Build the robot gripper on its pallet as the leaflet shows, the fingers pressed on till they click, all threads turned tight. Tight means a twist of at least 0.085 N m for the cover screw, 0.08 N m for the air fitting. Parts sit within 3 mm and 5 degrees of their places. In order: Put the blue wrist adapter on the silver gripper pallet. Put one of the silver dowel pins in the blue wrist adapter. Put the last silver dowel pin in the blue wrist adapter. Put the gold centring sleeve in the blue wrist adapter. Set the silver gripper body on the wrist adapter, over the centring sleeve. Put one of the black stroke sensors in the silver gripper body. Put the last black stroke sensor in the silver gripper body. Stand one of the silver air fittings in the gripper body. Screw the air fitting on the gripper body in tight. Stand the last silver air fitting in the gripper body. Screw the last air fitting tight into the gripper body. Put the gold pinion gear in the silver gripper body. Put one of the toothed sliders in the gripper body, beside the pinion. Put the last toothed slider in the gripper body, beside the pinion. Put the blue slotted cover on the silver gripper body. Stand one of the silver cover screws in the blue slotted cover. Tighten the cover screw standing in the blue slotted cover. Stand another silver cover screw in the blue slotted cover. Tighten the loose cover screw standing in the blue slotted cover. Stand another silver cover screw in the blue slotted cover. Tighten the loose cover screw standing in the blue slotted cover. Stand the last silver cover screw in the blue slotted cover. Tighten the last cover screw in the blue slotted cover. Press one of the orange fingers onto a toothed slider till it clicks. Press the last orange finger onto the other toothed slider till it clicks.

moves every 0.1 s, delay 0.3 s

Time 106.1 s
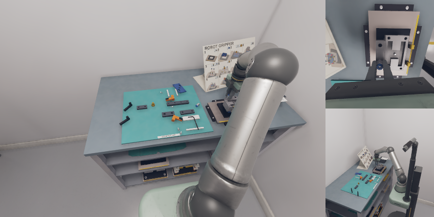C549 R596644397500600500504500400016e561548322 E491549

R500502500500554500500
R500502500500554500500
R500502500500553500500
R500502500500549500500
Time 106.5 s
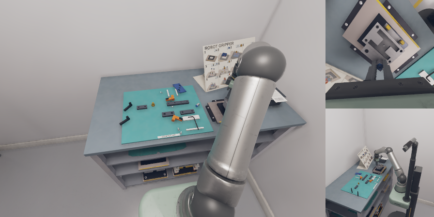C549 R596644397500600500429500430016e555548325 E491549

R500502500500542500500
R500502500500525500500
R500502500500508500500
R500502500500501500500
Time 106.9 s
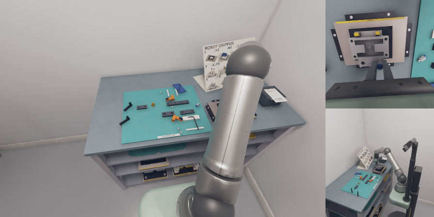C549 R596644397500600500400500506016e550549328 E491549

hold
R500502500500499500510
hold
hold
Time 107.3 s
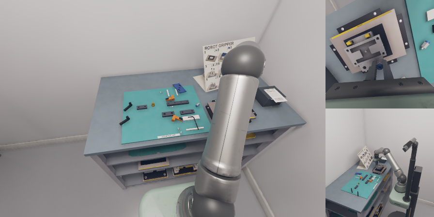C549 R596644397500600500401500514016e549549328 E491549

hold
R500499500500497500500
R500500500500482500500e508498496
R501500500500464500500
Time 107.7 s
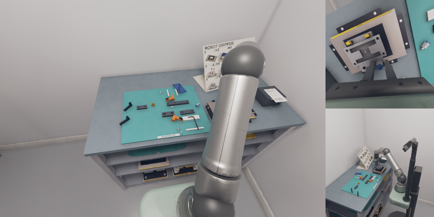C549 R596644397500600500401500514026e549549328 E491549

R501500500500453500500
R499500500500448500500
R499500500500445500500
R500500500500445500500
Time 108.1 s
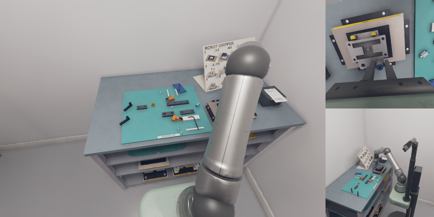C549 R596644397500600500405500467026e553548326 E491549

R500500500500445500500
R500499500500445500500
R501499500500445500500e517500492
R500500500500445500500
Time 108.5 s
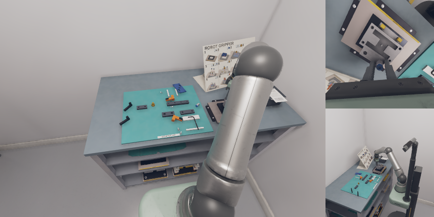C549 R596644397500600500452500412026e558548323 E491549

R500500499500445500500
R499500500499445500500
R500500500499445500500
R501500500500445500500
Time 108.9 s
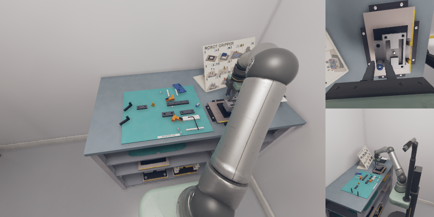C549 R596644397500600501544500410026e565548320 E491549

R500500500500445500500
R500501500500445500500e517505493
R500501500500446500500
R501499500500446500500
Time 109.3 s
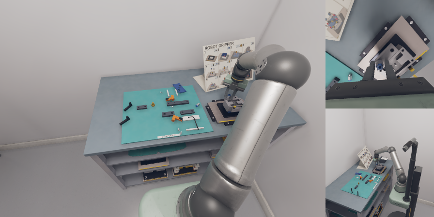C549 R596644397500600500596500473026e570549318 E491549

R499499500500448500500
R500500500500454500500
R500500500500466500500
R500500500500479500492
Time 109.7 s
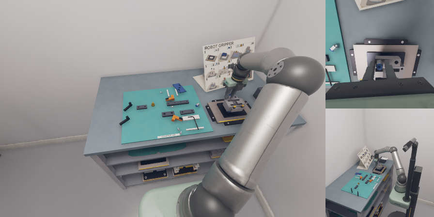C549 R596643397500600500590500544026e577551315 E491549

R500500500500490500500
R500501500500498500492
hold
R500501500500503500500
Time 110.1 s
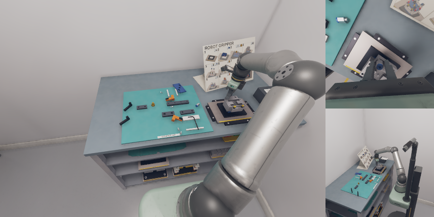C549 R596643397500600500561500579018e579552314 E491549

R500501500500518500500
R500501500500536500493
R500501500500549500500e490496505
R500501500500555500500
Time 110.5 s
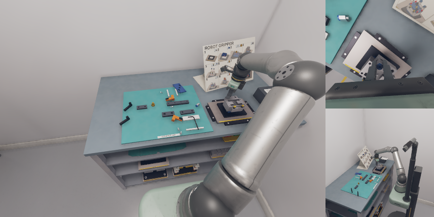C549 R596643397500600500570500571016e578551314 E491549

R500501500500557500500
R500502500500557500500
R500502500500557500500
R500502500500558500500
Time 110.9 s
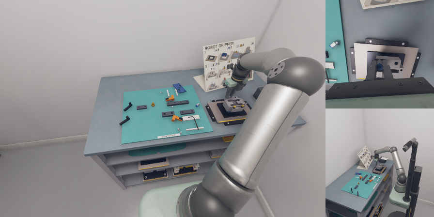C549 R596644397500600500600500499016e573549317 E491549

R500502500500558500500e489499506
R500502500500558500500
R500502500500558500500
R500502500500557500500
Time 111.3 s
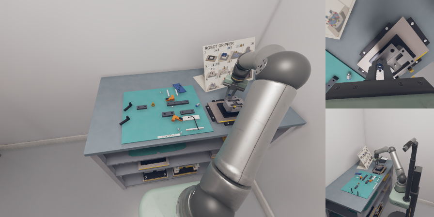C549 R596644397500600500563500422016e567548319 E491549

R500502500500557500500
R500502500500558500500
R500502500500558500500
R500502500500557500500
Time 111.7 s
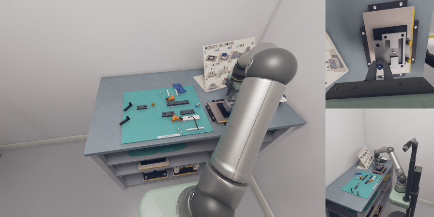C549 R596644397500600500480500402016e560548323 E491549

R500502500500557500500e489501505
R500502500500557500500
R500502500500552500500
R500502500500543500500
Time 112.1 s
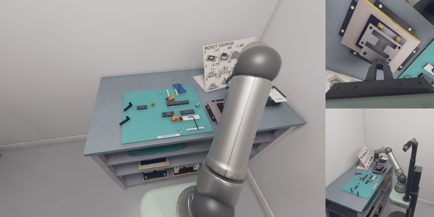C549 R596644397500600500417500444016e554548325 E491549

R500502500500525500500
hold
hold
hold
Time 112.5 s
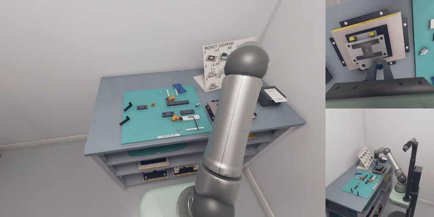C549 R596644397500600500401500511016e550549328 E491549

R500502500500500500510
hold
R500501500
hold
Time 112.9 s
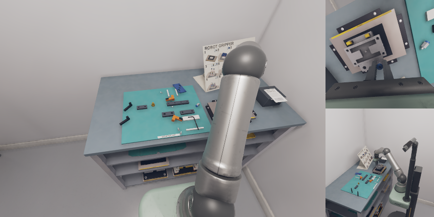C549 R596644397500600500401500515025e550549328 E491549

R500500500500490500500
R500500500500472500500
R500500500500457500500
R500500500500450500500
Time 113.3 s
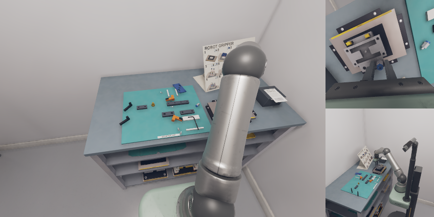C549 R596644397500600500400500509026e550549328 E491549

R500500500500447500500
R500499500501445500500e516497491
R500500500500445500500
R501500500500445500500
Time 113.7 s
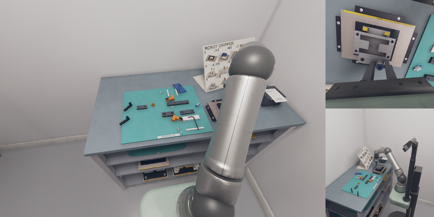C549 R596644397500600500420500440026e555548325 E491549

R500500500500445500500
R500499499500445500500
R500500500500445500500
R500500500500445500500
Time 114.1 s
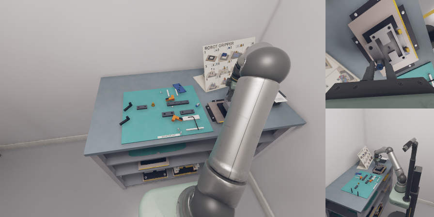C549 R596644397500600500503500400026e561548322 E491549

R500500500500445500500e517503493
R500500500500445500500
R500500500500445500500
R499500500500445500500
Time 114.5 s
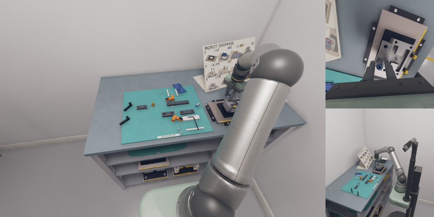C549 R596644397500600500569500428026e567548319 E491549

R500501500500445500500
R501500500500445500500
R500500500500447499500
R500500500500450499500e515506495
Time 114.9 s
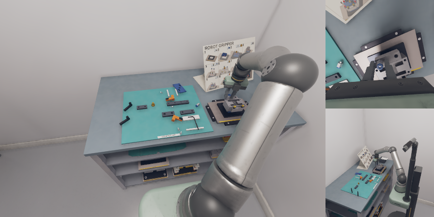C549 R596644397500600500599500515026e573549316 E491549

R500500500500460500500
R501500500500474500500
R499500500500485500492
hold
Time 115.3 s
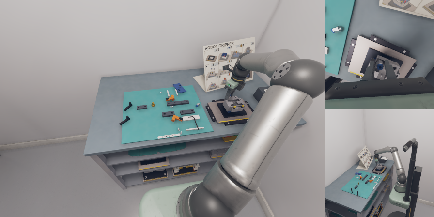C549 R596644397500600500568500573026e579552314 E491549

R500500500500499500492
hold
hold
hold
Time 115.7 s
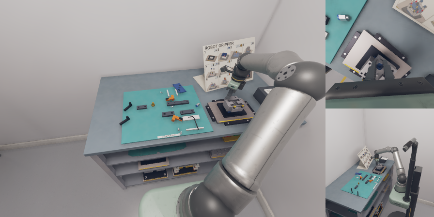C549 R596644397500600500561500579016e580552314 E491549

R500500500500510500493
R500500500500528500500
R500501500500543500500
R500501500500551500500
R500501500500556500500
R500501501500557500500
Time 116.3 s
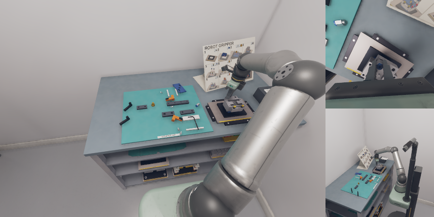C549 R596644397500600500581500558016e577551315 E491549

R500501501500557500500e489497506
R500501500500558500500
R500501500501558501500
R500501500500557500500
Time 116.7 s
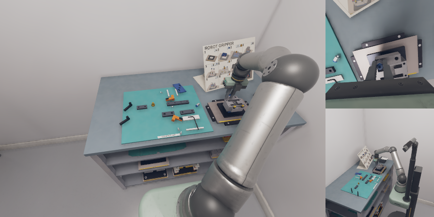C549 R596644397501600500594499467016e570549318 E491549

R500501500500557500500
R501501500500557500500
R501501500500558500500
R501501500500558500500e489500505
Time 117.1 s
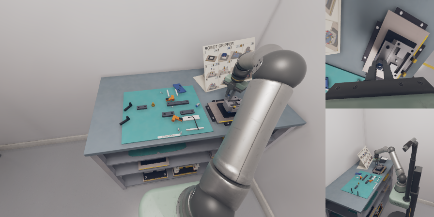C549 R596644397500600500544500410016e564548321 E491549

R501501499500557500500
R501501499500557500500
R500501499500558500500
R500501499500558500500
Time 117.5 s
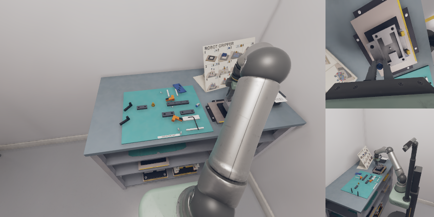C549 R596644397500600500449500414016e558548323 E491549

R500501499500554500500
R500501499500548500500
R499501499500536500493
R499501500500517500500
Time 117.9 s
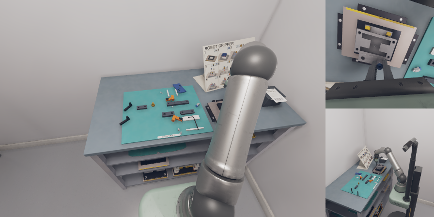C549 R596644397500600500402500481017e552549327 E491549

hold
hold
hold
hold
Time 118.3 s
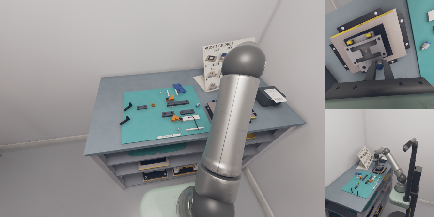C549 R596644397500600501401500514018e549549328 E491549

R500501500499500500510
R500501500499501500506
hold
hold
R500494500
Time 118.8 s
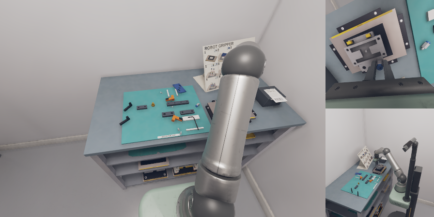C549 R596645397500600500401500514025e549550328 E491549

R500485500
R496478500501494499500
R488477500502483498500e496485484
R480482499503473497500
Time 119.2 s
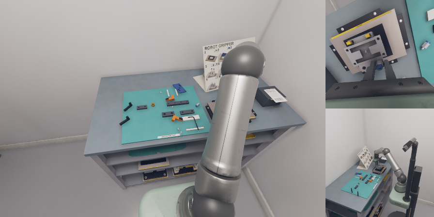C549 R596643397500600500401500514024e549548327 E491549

R476489499503467495500
R473495500502464494509
R472498499502463493500
R473499499502463493500
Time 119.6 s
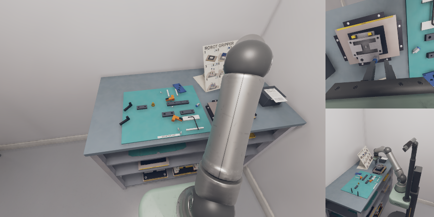C549 R590634396504600504401504484024e545541320 E491549

R473499499501463492500
R472501499500463491500
R472501499499464491500
R473503499499464490500
